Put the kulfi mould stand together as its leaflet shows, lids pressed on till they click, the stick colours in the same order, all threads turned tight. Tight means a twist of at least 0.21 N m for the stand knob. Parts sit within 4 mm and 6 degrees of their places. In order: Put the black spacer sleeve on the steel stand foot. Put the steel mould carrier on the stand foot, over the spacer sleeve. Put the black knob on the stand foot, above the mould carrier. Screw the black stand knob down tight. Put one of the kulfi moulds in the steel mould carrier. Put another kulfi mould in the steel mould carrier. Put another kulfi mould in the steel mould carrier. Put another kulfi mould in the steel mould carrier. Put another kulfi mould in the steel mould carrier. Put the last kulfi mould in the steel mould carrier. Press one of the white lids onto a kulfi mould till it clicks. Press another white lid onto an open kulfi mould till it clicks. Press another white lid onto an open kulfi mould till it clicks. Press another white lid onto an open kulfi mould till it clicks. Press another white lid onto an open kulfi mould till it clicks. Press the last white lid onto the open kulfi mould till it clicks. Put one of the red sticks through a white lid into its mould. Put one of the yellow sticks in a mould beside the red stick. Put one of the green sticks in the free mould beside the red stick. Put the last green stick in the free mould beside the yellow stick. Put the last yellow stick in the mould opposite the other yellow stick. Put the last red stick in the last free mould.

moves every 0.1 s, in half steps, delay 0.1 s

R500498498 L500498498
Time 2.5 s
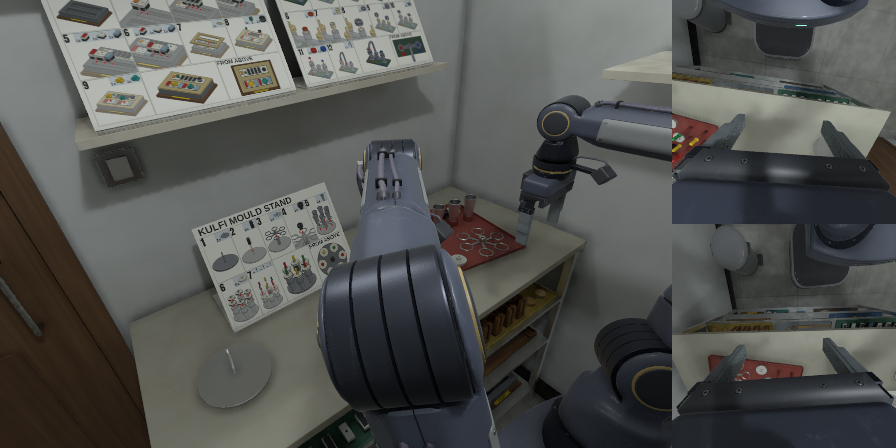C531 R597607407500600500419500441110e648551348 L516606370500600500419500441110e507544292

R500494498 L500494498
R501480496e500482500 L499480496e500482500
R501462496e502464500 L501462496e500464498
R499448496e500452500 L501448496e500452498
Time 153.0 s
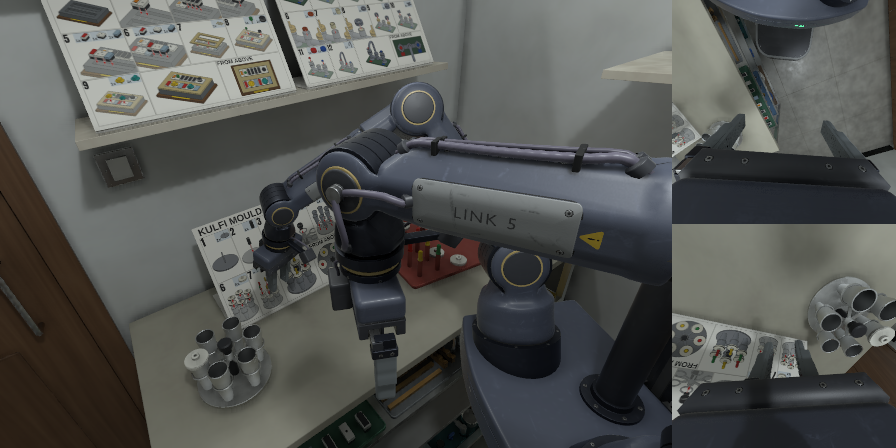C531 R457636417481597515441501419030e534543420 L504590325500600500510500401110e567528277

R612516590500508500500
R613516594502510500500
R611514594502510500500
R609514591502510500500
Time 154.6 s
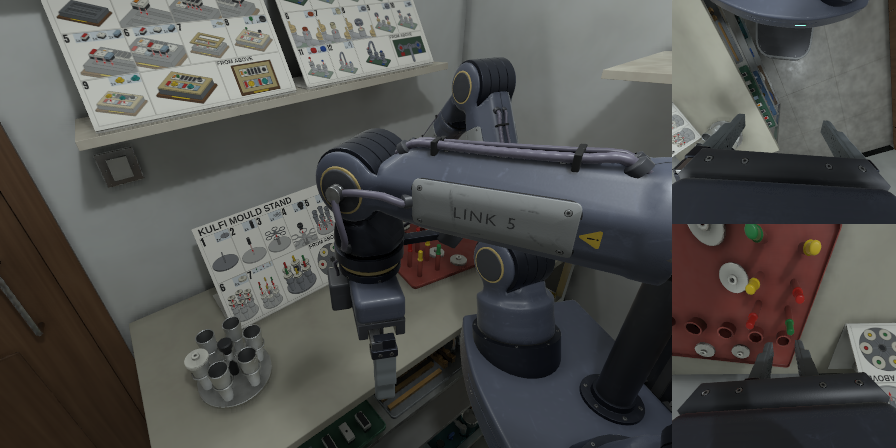C531 R544650496483596522421500438030e569536430 L504590325500600500510500401110e567528278

R601514601502510501500
R599516602502510500500
R599516602502508500500
R599514602502510501500
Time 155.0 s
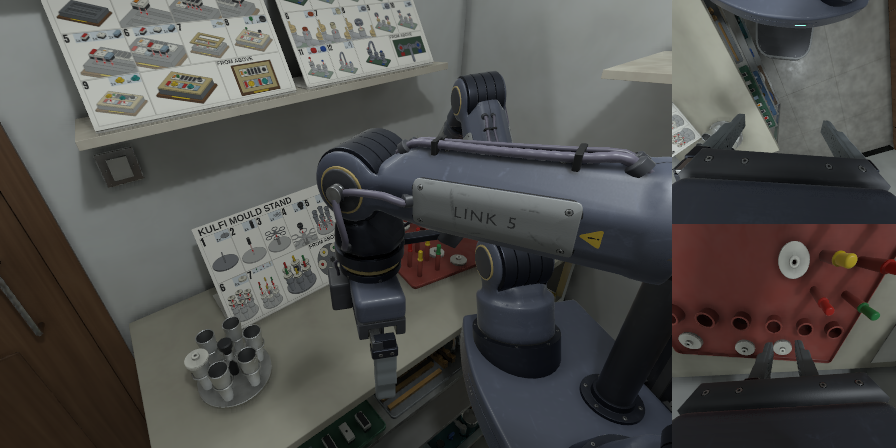C531 R564654517484596523417500443030e571544443 L504590325500600500510500401110e567528278

R599514604502510501500
R597516604502510501500
R597518604504510501500
R592520601504510501500
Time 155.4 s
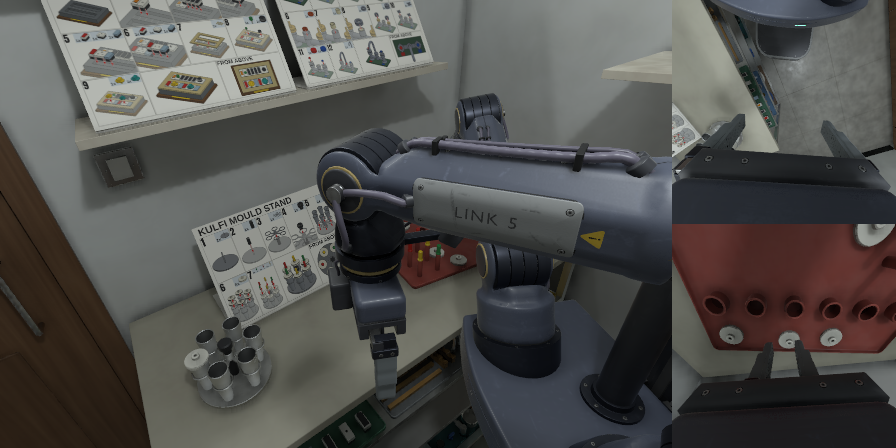C531 R584657539485596525414500449030e578558457 L504590325500600500510500401110e567528277

R581526587502508501500
R573536579502508500500
R553542557
R531542534
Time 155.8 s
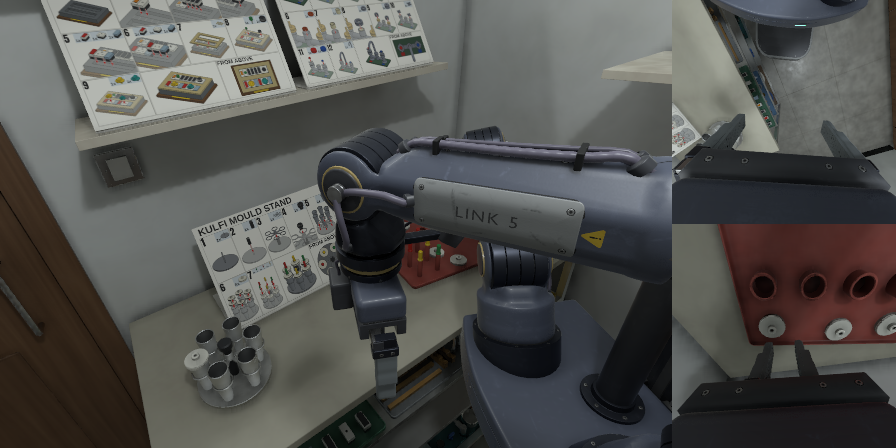C531 R600663557486595527411500454030e588581468 L504590325500600500510500401110e567528277

R512530514502502501500
R503514503
hold
hold
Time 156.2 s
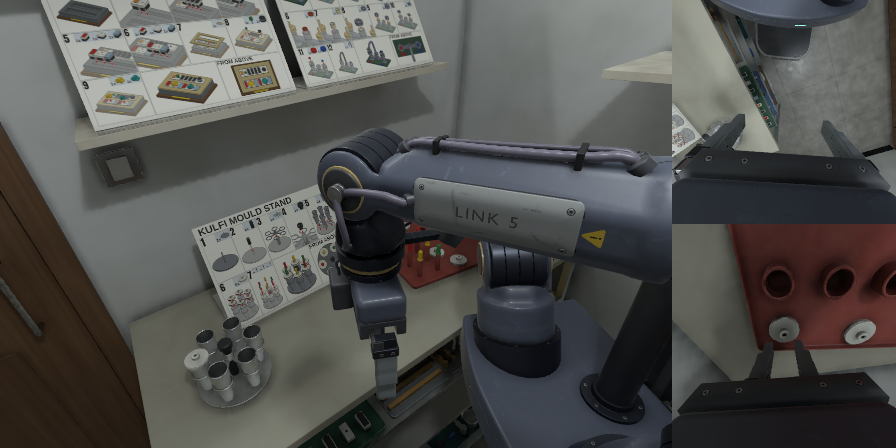C531 R603669560486595527411500455030e591593471 L504590325500600500510500401110e567528277

hold
hold
R498498499
hold
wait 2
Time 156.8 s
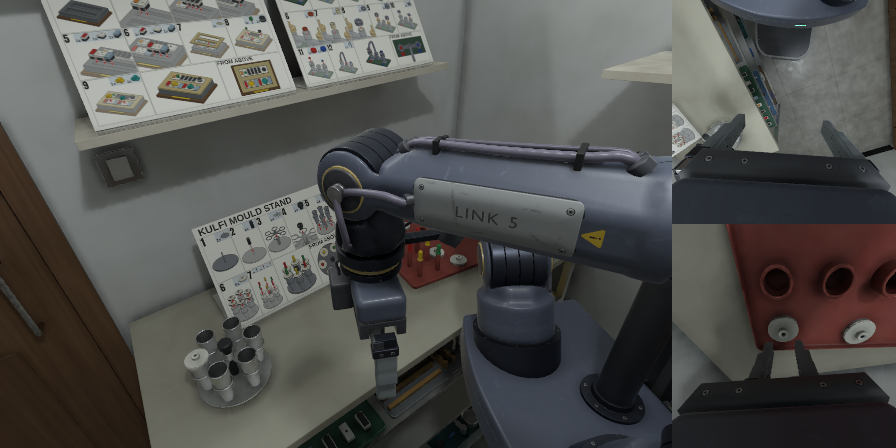C531 R602669560486595528411500455030e591593471 L504590325500600500510500401110e567528277

R500512498
R500526498
R500534498500496498500
R501528498501494498500
R501518496
